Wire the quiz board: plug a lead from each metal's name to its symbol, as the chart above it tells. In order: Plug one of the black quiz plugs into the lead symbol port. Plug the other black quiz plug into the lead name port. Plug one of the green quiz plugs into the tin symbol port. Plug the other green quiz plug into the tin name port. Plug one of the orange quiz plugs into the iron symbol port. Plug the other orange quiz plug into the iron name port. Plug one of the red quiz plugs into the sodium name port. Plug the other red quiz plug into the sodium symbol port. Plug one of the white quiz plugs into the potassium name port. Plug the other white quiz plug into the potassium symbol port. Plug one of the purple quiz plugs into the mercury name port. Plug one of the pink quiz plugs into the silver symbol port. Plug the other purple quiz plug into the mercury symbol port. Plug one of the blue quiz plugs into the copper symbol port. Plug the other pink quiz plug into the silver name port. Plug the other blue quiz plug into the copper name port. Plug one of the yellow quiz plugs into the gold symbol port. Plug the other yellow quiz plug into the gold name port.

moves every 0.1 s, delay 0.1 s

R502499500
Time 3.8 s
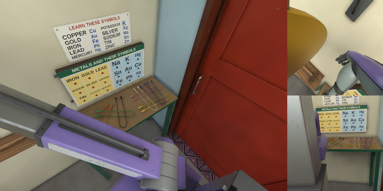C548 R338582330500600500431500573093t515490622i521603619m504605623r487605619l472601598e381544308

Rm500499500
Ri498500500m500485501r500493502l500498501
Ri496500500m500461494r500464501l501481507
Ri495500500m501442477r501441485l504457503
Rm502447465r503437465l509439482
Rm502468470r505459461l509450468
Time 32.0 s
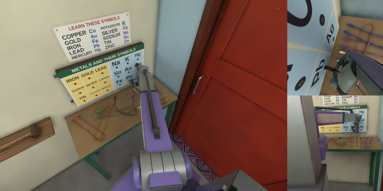C548 R470690460417555503552577537000t517534604i519561604m507534580r492529573l482531565e500638419

Ri499505501m500501503r500501503
Rt500499500r500501503l500500503
R502498499t500498500i500501500m499501503l500500502
R507494500i500501500m499501503r500501502
R512491500
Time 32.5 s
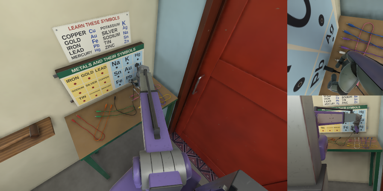C549 R471689459417555503552577537008t517528604i518567605m506535584r491531578l481532570e501638419

R515492493t500497500i499503500m500501503
R515496483l501500501
R517499468501500498500
R519501457503500496500
R515502449505499492500
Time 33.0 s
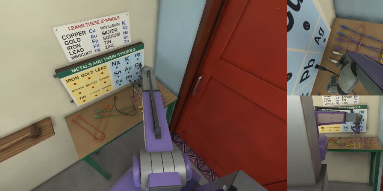C549 R479687449418557504554575538013t517525604i517570605m506536587r492532579l482532571e507636408

R506502449507498488500
R494503453507497484500
R486504459506496482500
R479505464505496481500
R474505467504496481500
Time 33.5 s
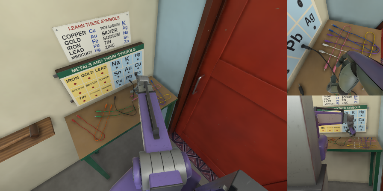C548 R477690428434575508568555548013t517525604i517570605m506536587r492532579l482532571e496635383

R468506470505497482500
R463507473507498483500
R459508478509499484500
R457509483510500484500
R455511491512501485500
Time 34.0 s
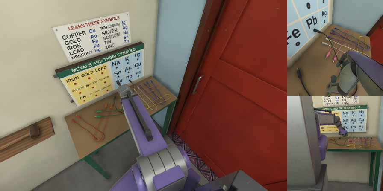C548 R460694417458589516579527555013t517525604i517570605m506536587r492532579l482532571e471638368

R456512500513501487500
R456512511514501491500
R458512519514501495500
R464511524511501498500
R472509525508500501500
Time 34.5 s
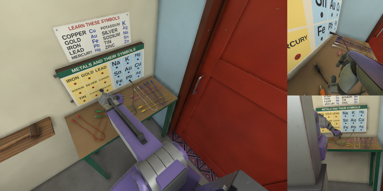C548 R440700423472589537583503556013t517525604i517570605m506536587r492532579l482532571e448649367

R480507522505500502500
R487505517504500502500
R493502509502500502500
hold
R501498500
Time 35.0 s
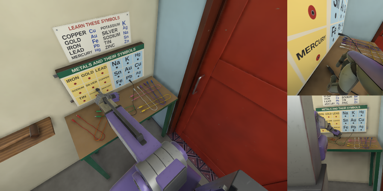C548 R434702430470586541582502556013t517525604i517570605m506536587r492532579l482532571e442653372

hold
hold
R505505504500500501500t500502499i500498499r500500499
R510510507499501502500t500504499i501496499m500499498r500499497l501500498
R513513510498501503500t500501500i500499500m500501500r500500499l500501500
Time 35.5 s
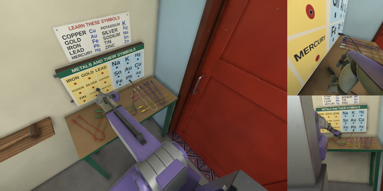C548 R435704431469586541583503556011t517527603i517569605m506536586r492531578l482532570e444654373

R511513510498501504500
R504514512m500501501
R496514514l500500501
R492514512
R495513507
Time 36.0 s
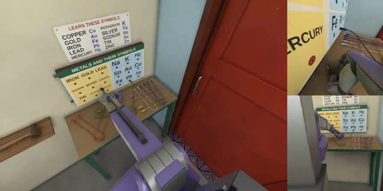C548 R436711437466585540583507555011t517527604i517569605m506536586r492532578l481532570e445660380

R498511503
R500508501
hold
R499505499t500503500i500499502
Rt500505500i500498502
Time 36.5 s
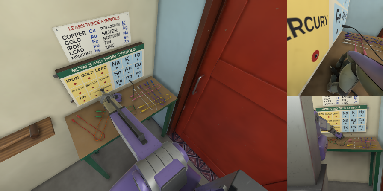C548 R439715439467585540583506555010t517527604i518567603m506536586r492532578l481532571e447664381

hold
Rt500504500i499497501
Ri499497501
Rt500502500i500497501
Rt500502500i500497501
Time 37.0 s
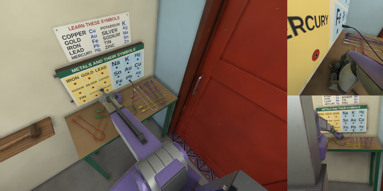C548 R435713438467586540583506556002t517533604i518563603m506536586r491532578l481532571e444662381

Rt500503500i500497501
Rt500503500i500497501
Rt500500499i500499500l501500500
Rt501503497i501497498m500499497r500499496l501500497
Rt501507496i501494497m500498496l502499496
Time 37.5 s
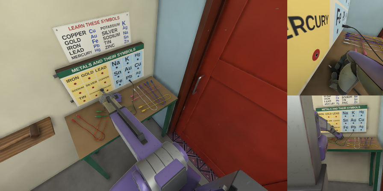C548 R435713438467586540583506556000t518534604i519560603m506536586r491532578l482532570e444662381

Ri501494497m500498496r500499496
R499504500t500508497i501493497m500498496r500499496l502500496
Ri501493497m500498496r501499496l502499496
Rt500508497m500499496r501499496
Rm500499496r501499496l501499496
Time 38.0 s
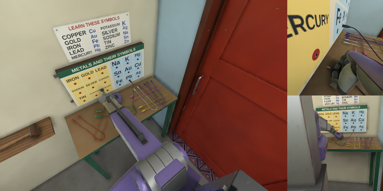C548 R435713438467586539583506556000t518537603i519558602m507533580r491531574l484531563e444662381

Rm500499496r500499496l500499496
R499501500m500499496r500499496
R499498500m500499496r500499496l500500498
R500494500m500499496r500499496l500501498
R502491498
R506488493t501504498i501495498m500500497r500500496l500501498
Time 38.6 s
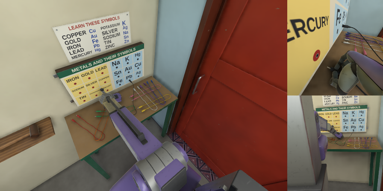C548 R435712438466585540583507555000t517537603i519558603m507532573r492529569l484530558e444661380

R509486488t501502499i501497499r500500496
R510488486r500500496l500500501
R511491486m500501500
R513492482m500500501
R516490477t500504498i500496498
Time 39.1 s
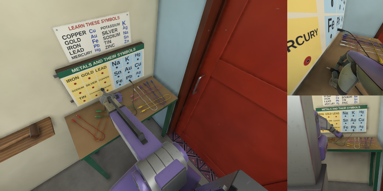C548 R439707432466585540583507555000t518537604i520557603m507532571r492529566l483531557e449656373

R517489475498498499500
R516489476497496498500
R514491480495495497500
R511493484494494496500
R508495488494494496500
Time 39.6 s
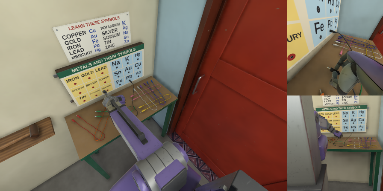C548 R446703421467588534580507559000t518537604i519557603m507532572r492529566l483531557e456650365

R506496490494493497500
R505496492494493497500
R504496493494493497500
R503497493494493497500
R504498493494492497500
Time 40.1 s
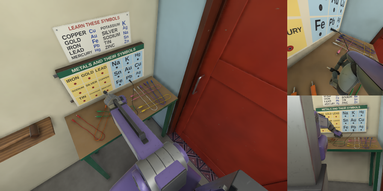C548 R449701416469592522574509567000t518537604i519557603m507532572r492529566l483531557e459646364

R504497494494492497500
R503497494494492498500
R503497494494492498500
R503498495494492498500
R503498495494492498500
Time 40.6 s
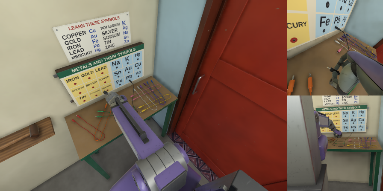C548 R450700413471595509565513575000t518537604i519557603m507532572r492529566l483531557e462643364

R502498495495492498500
R502498495495491498500
R502498495495491498500
R502498496495491499500
R501498496495491499500
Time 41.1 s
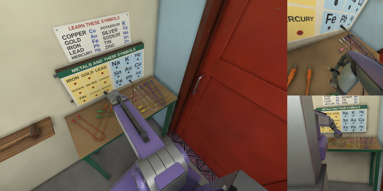C548 R451700410474596496554518582000t518537604i519557603m507532572r492529566l483531557e465641366

R501498496495491499500
R501498496495491499500
R501499496495491500500
R501499496495490500500
R501499497496490500500
